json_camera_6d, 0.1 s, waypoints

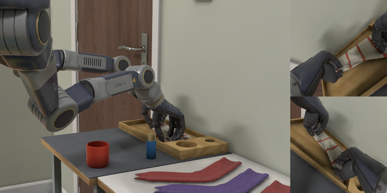R 63 127 1426, -1 97 24, 80 -14 58, 13, tips 15 34 123, 21 62 125, 4 63 124, -13 60 122, -27 62 110. L 31 97 1582, 4 99 16, -93 10 -35, 8, tips 16 -38 122, 21 -59 124, 4 -62 124, -13 -59 122, -28 -61 109. Base. Camera 413, 1 -98 -19
{"right": {"position": [0.063, 0.127, 1.426], "rotation": [-0.598, -0.200, 0.776, 0.802, -0.137, 0.582], "gripper": 0.013, "thumb": [0.015, 0.034, 0.123], "index": [0.021, 0.062, 0.125], "middle": [0.004, 0.063, 0.124], "ring": [-0.013, 0.060, 0.122], "little": [-0.027, 0.062, 0.110]}, "left": {"position": [0.031, 0.097, 1.582], "rotation": [0.358, 0.132, -0.924, -0.933, 0.096, -0.348], "gripper": 0.008, "thumb": [0.016, -0.038, 0.122], "index": [0.021, -0.059, 0.124], "middle": [0.004, -0.062, 0.124], "ring": [-0.013, -0.059, 0.122], "little": [-0.028, -0.061, 0.109]}, "base": [0.000, 0.000, 0.000]}

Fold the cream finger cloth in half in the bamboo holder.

{"right": {"position": [0.063, 0.129, 1.426], "rotation": [-0.598, -0.198, 0.777, 0.802, -0.146, 0.580], "gripper": 0.000, "thumb": [0.017, 0.046, 0.119], "index": [0.021, 0.056, 0.123], "middle": [0.004, 0.059, 0.124], "ring": [-0.013, 0.059, 0.122], "little": [-0.027, 0.061, 0.109]}, "left": {"position": [0.030, 0.099, 1.582], "rotation": [0.359, 0.132, -0.924, -0.932, 0.093, -0.349], "gripper": 0.000, "thumb": [0.016, -0.046, 0.119], "index": [0.021, -0.054, 0.123], "middle": [0.005, -0.060, 0.124], "ring": [-0.013, -0.058, 0.122], "little": [-0.028, -0.060, 0.109]}, "base": [-0.001, 0.000, 0.000]}
